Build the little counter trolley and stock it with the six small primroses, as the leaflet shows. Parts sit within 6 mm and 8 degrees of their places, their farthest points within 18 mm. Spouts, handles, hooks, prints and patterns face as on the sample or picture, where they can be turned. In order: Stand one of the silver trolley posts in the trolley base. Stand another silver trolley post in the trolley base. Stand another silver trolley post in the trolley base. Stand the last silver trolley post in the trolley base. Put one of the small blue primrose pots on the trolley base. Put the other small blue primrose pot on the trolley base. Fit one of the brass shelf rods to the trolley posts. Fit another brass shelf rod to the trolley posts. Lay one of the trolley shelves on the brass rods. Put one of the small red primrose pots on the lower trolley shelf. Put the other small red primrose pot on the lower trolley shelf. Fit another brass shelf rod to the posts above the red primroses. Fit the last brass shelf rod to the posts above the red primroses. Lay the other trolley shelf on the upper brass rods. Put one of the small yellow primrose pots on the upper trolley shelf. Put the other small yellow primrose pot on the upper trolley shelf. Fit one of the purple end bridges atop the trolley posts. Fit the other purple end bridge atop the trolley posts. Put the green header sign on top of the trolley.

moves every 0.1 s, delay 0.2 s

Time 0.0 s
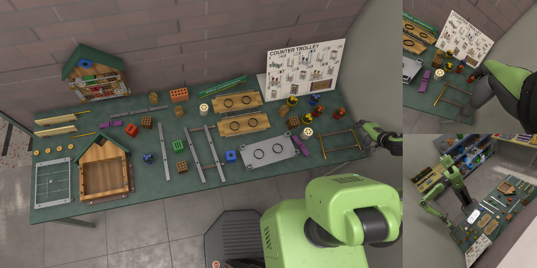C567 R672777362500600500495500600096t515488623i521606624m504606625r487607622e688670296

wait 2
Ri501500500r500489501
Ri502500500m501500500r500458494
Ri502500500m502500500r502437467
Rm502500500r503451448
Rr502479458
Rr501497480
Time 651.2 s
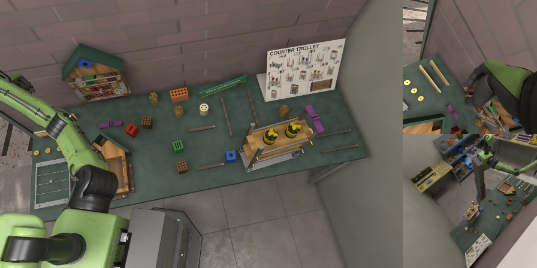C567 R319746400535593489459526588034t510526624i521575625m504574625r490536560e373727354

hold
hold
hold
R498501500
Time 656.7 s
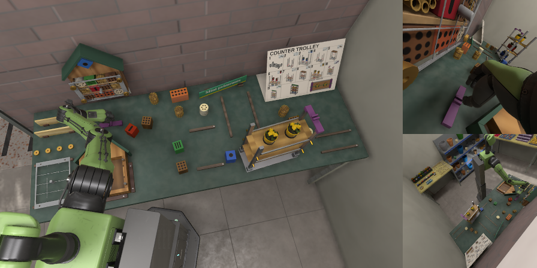C567 R374824408511599513597486520031t515524624i524570625m507570625r490540566e395754350

R501515501
R500512500499500503500
R500511500500500503500
R500510500500499503500
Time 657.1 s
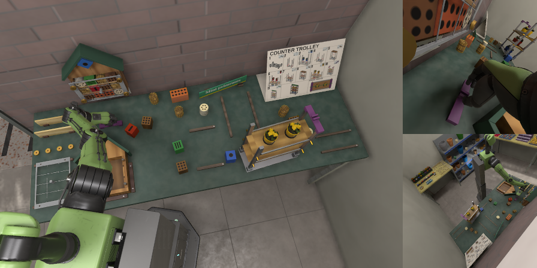C567 R375832408507599510598491520031t515524624i524570625m507570625r490540566e390753349

R500508500
R500506500500500502500
hold
Rt501498501
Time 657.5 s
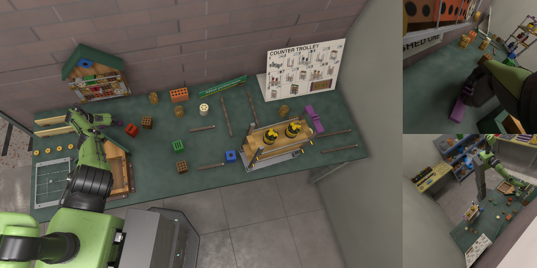C567 R374836408503599510598495520030t515525624i524570625m507570625r490540566e388752349

R501503500
Rt501496501
Rt502501501i500496500m500496500
Rt502503501i500495500
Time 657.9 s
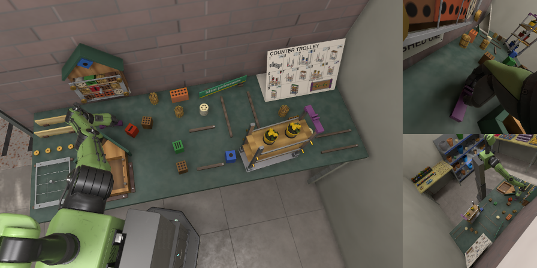C567 R374836409502599510598496520028t513527624i524570625m507570625r490540566e388751349

Ri500495500m500495500
Rt502504500i500495500m500495500
Rt502505500i500499500m500495500
Rm499500500
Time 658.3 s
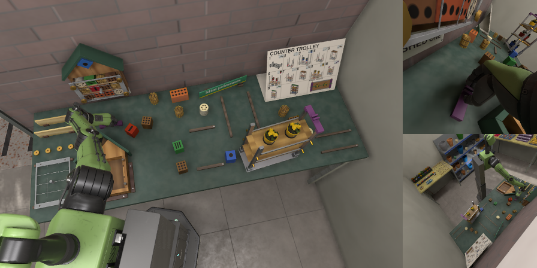C567 R374836409502599511598496520023t513528624i524566625m507566625r490540566e388751349

Rt501505500i500501500
Rt501503500
Rt502513496i499491498m500491497r500500499
Rt504527489i498483495m500484494r500500497
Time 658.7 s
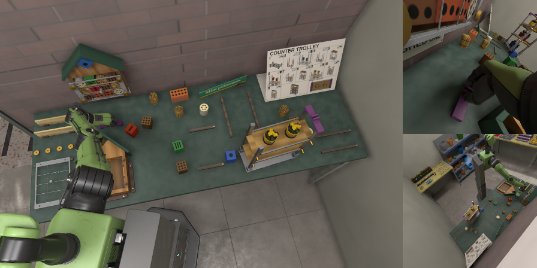C567 R374836409502599511598496520018t514532625i524566626m506565625r490540566e388751349

R503503499499500499500t505537480i497478491m499479490
R503503499t505536481i497480492r500500497
Rt505537481i497480492r500500497
Rm499481491
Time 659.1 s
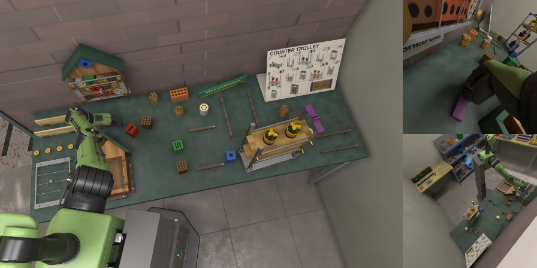C567 R374836409502599510598496520014t515534624i524563625m506563625r490540563e387751349

Rr500500497
Rr500495501
Rr500496501
Rr500497502
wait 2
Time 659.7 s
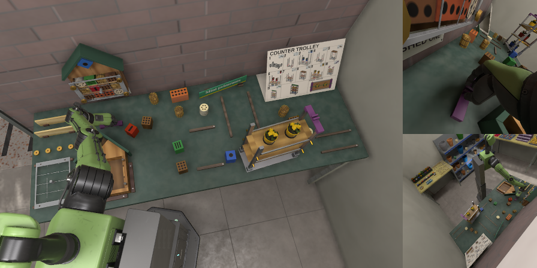C567 R374836409502599510598496520014t515534624i524563625m505562625r490536562e388751349

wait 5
R502499498500500498500
R501495498
R500489499501500497500
R500484499501500496500
R501481498501500496500
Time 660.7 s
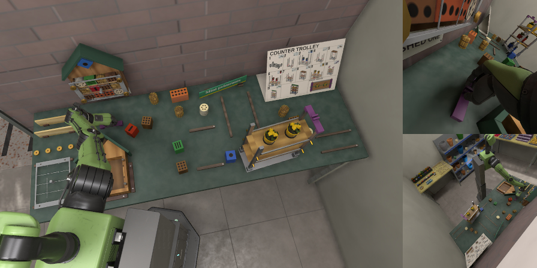C567 R374834408505599510598493520014t514534624i524563625m505562625r490536562e390753349

R501478498502500496500
R501476497502500495500
R501476497501500496500
R501481497501500497500
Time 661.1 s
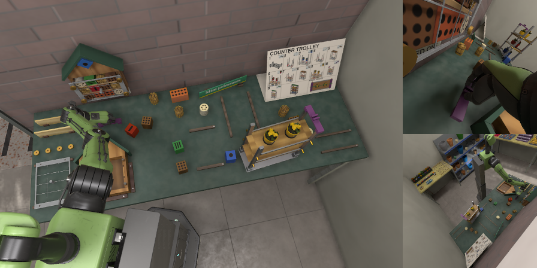C567 R375825408511599513597486520014t514534624i524563625m505562625r490536562e396754350

R501488497501500498500
hold
R500498500
hold
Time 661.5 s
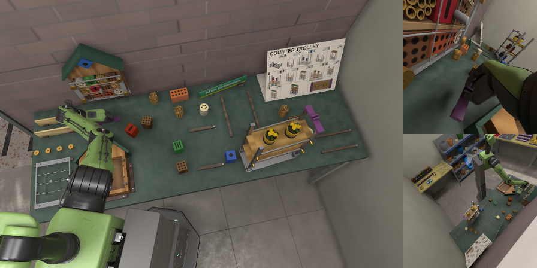C567 R375819407514598514597483520014t514534624i524563625m505562625r490536562e398755351

hold
hold
R496499500499499501500
R491498499497497501500
R482497498495494503500
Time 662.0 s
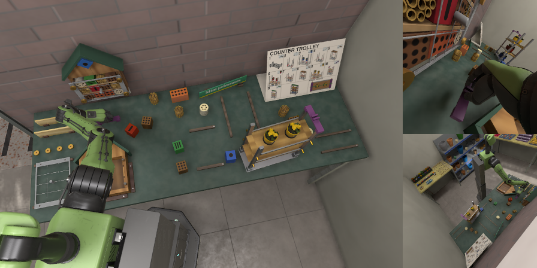C567 R374819407514598514597483520014t514534624i524563625m505562625r490536562e398754351

R473494498494491504500
R466491498492489506500
R461489497491487506500
R459487496491486506500
